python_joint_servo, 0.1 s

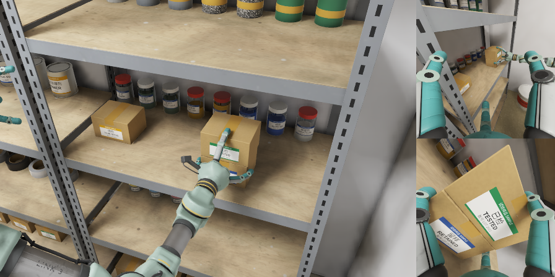R joints 12 53 -9 80 -17 2 129, 633 -545 109, 100 -2 -1, -1 -86 50, 142, tips 0 -94 138, 65 39 148, -79 46 139. L joints 39 30 -27 144 -148 69 -65, 435 4 303, 51 -86 -7, -76 -49 42, 142, tips 0 82 147, 71 -41 147, -71 -41 147. Torso joints 470. Camera -149 -773 780, 75 27 -60, 34 -94 0
right.servo_j([0.216, 0.920, -0.157, 1.403, -0.294, 0.028, 2.251])
right.gripper.move(0.142)
right.move_thumb(0.000, -0.094, 0.138)
right.move_index(0.065, 0.039, 0.148)
right.move_middle(-0.079, 0.046, 0.139)
left.servo_j([0.674, 0.519, -0.478, 2.505, -2.581, 1.197, -1.140])
left.gripper.move(0.142)
left.move_thumb(0.000, 0.082, 0.147)
left.move_index(0.071, -0.041, 0.147)
left.move_middle(-0.071, -0.041, 0.147)
torso.move(0.470)

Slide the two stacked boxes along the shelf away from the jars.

right.servo_j([0.190, 0.882, -0.168, 1.534, -0.267, -0.112, 2.259])
right.move_thumb(0.000, -0.083, 0.143)
right.move_index(0.048, 0.028, 0.153)
right.move_middle(-0.062, 0.035, 0.147)
left.servo_j([0.672, 0.522, -0.475, 2.505, -2.576, 1.194, -1.141])
